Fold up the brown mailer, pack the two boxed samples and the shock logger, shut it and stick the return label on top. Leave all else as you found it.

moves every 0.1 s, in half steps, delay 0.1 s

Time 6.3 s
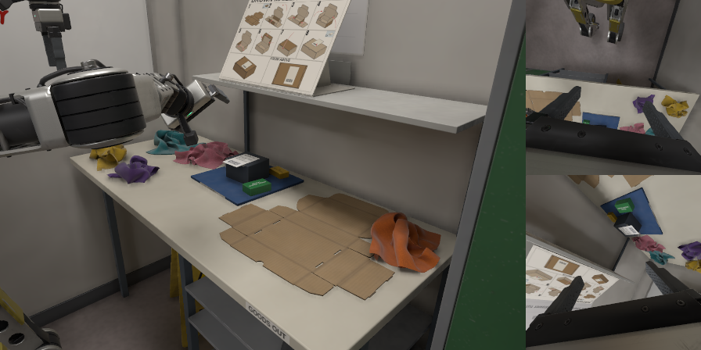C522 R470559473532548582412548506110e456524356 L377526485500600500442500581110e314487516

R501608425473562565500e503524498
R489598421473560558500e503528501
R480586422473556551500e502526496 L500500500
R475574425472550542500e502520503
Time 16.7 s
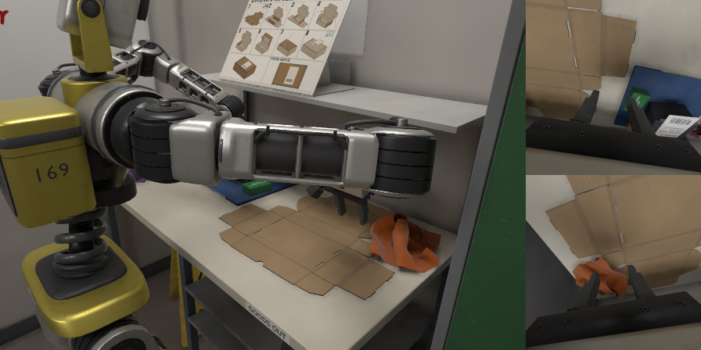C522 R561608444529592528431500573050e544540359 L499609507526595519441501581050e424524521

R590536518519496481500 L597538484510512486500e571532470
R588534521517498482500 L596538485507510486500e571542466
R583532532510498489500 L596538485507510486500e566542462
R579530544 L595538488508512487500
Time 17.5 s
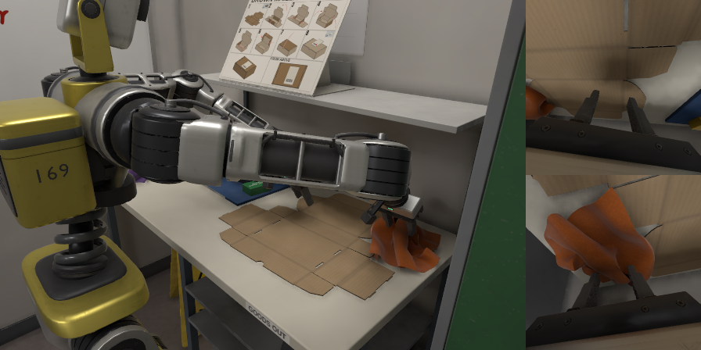C522 R593624459536586536430500571050e543550379 L539626502542589521456500590050e453545502

R514554515 L558536501501506497500
R509548511 L526536500501504497500
R504532507 L505530504
L499524503
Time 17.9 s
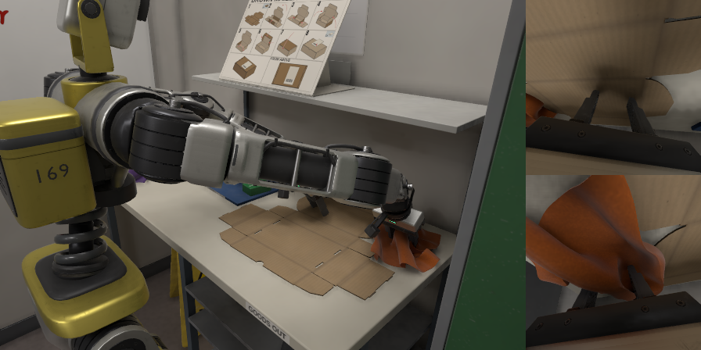C522 R596634461537585537430500571050e540557386 L546634502543588519459500591050e457555492

L500518500
hold
R501506502498500501476
hold
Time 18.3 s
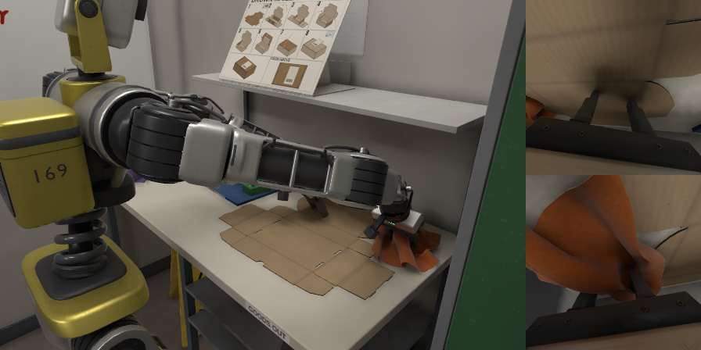C522 R595634461537585537430500571045e540557386 L546634502544588520459500591050e457555492

hold
R502506499
hold
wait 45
R502506499498500501490
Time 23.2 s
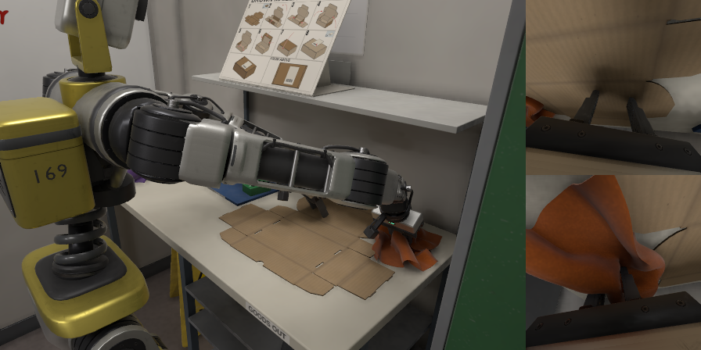C522 R595634461537585537430500571026e540557386 L546634502544588520459500591050e457555492

R502506499498500501490
R503506501500500500492
R503506501500500500492
R502506499498500501495
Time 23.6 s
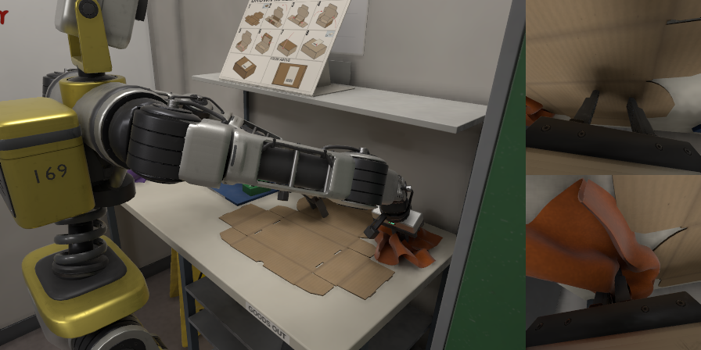C522 R595634461537585537430500571007e540557386 L546634502544588520459500591050e457555492

hold
hold
hold
R503504501
R510498493
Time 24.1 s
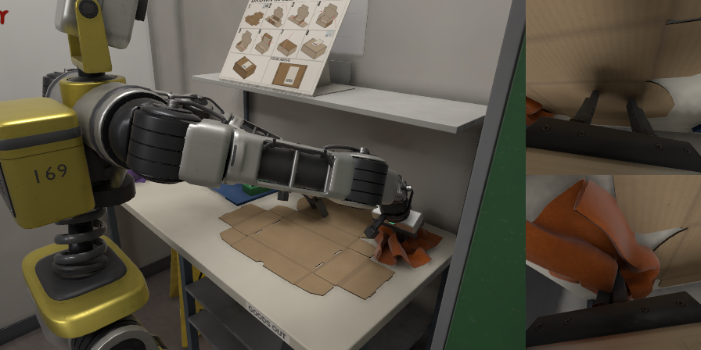C522 R595634461537586536430500571002e540557386 L546634502544588520459500591050e457555492

R518492484
R523490480
R521494481
R521498481
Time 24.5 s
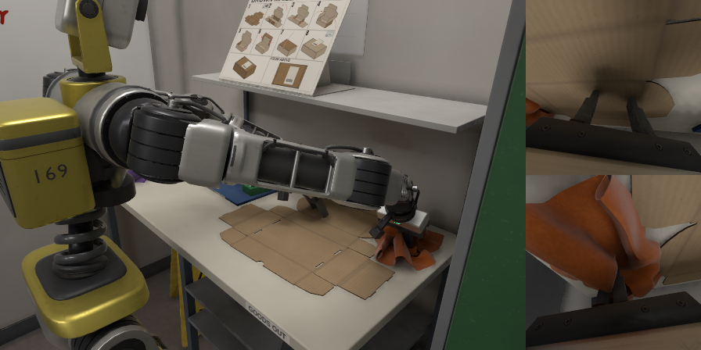C522 R599632458537586536429500571002e541557383 L546634502543588520459500591050e457555492

R523500480
R521500481
R520500482
R521500481500502500500e502496496
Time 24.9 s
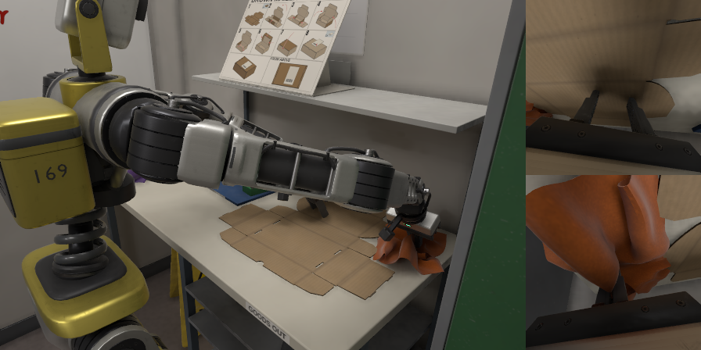C522 R602631454536586536429500571002e541557382 L547634502544588520459500591050e457555492

R525500476e502494496
R521500481 L495518503
R508502495 L493518504499498503500
hold
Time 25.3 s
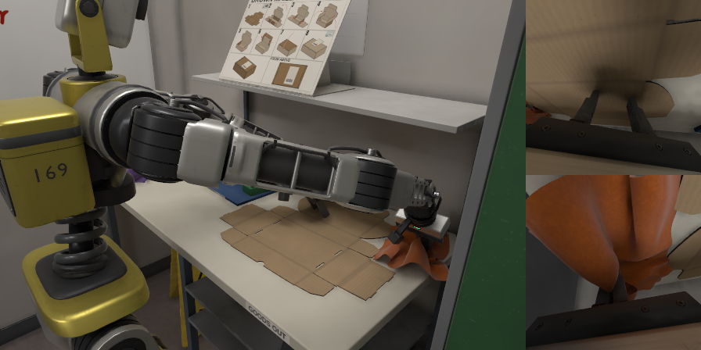C522 R606631450537586536430500571002e541556381 L547634502544588520459500591050e458555492

hold
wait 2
R502504503
hold
hold
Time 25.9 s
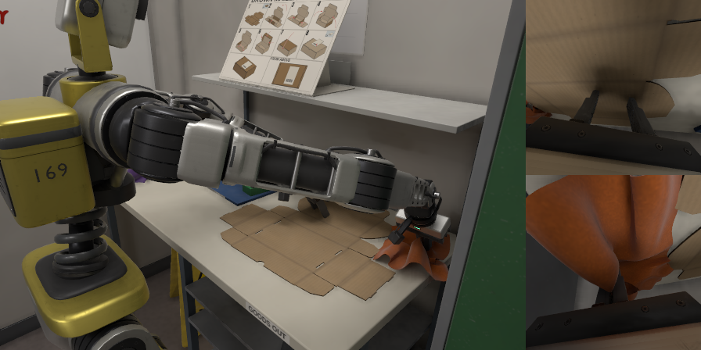C522 R606631450537586536430500571002e541556382 L547634502544588520459500591050e458555492

hold
hold
R511502495
R524500489
R529500486
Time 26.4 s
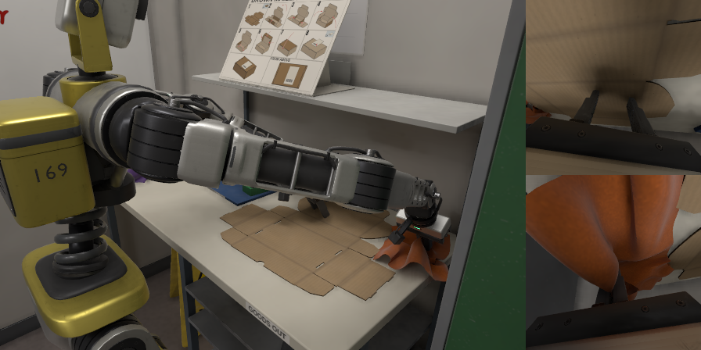C522 R608631450537586536430500572002e541557382 L547634502544588520459500591050e458555492

R526500488
R517502494
R508502497
hold
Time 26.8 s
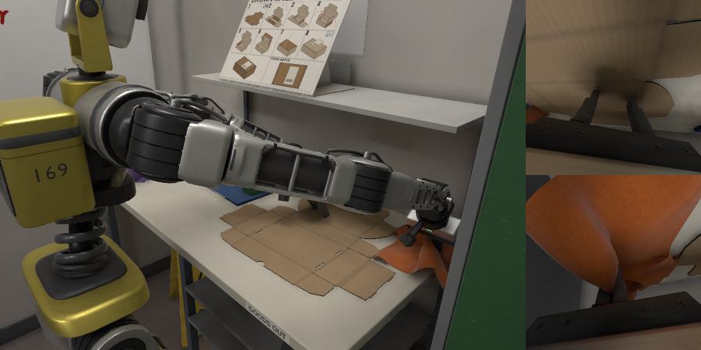C522 R612631448537586536430500571002e540558384 L547634502544588520459500591050e458555492

hold
hold
hold
R504502499
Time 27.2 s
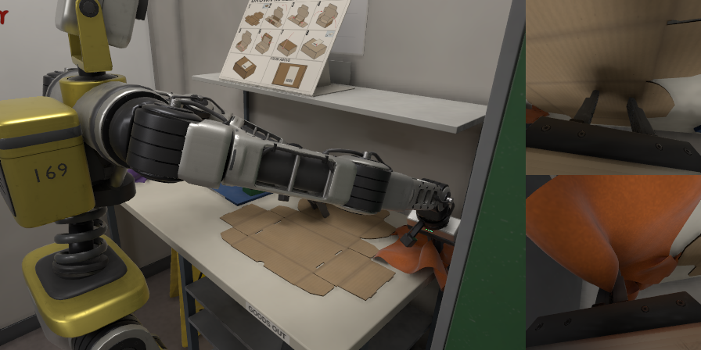C522 R612631447537586536430500571002e540558384 L547634502544588520459500591050e458555492

hold
R503502501
hold
hold
hold
